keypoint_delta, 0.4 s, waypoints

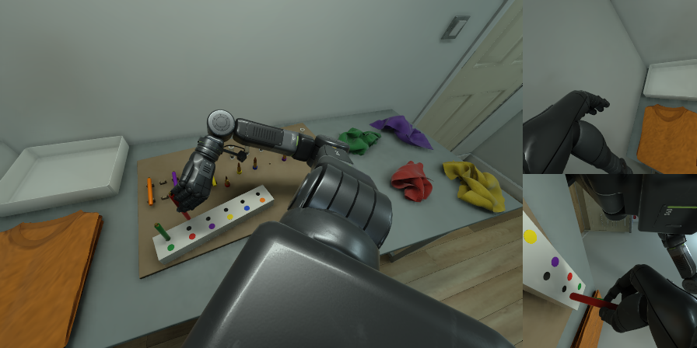R -187 419 254, -71 65 -28, 31 -8 -95, 1, tips 16 36 124, 17 58 125, 7 45 63, -10 42 56, -22 42 51. L -518 -3 38, 0 100 0, 87 0 -49, 96, tips 15 12 123, 21 -106 124, 4 -106 125, -13 -107 122, -28 -104 102. Base. Head -61 48. Camera 1369, 3 76 65, 100 -4 0

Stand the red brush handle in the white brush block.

R511525487491481486491484496t503518494i502483493m500499500r500499500l501499500 L500500500 B500500500 E501500
